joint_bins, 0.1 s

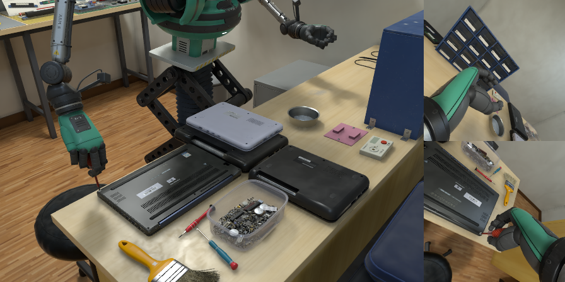R joints 14 134 -90 107 52 26 57, 134 -638 88, -17 0 -99, 95 -26 -16, 10, tips 16 33 124, 24 58 125, 6 56 125, -10 43 56, -22 42 51. L joints -66 59 31 138 41 22 95, 363 212 207, 37 -93 -2, -93 -36 -3, 42, tips 15 -18 124, 23 -75 126, 6 -75 125, -10 -40 66, -21 -39 60. Torso joints 228. Base. Camera 765 -1092 584, -47 72 -51, 84 54 -2

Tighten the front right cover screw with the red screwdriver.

132 130 129 134 145 108 139 2 128 128 128 128 128 128 128 128 128 128 128 128 128 128 128 128 128 128 128 128 128 128 112 128 128 128 128 128 128 128 128 128 128 128 128 128 128 128 128 128 128 128
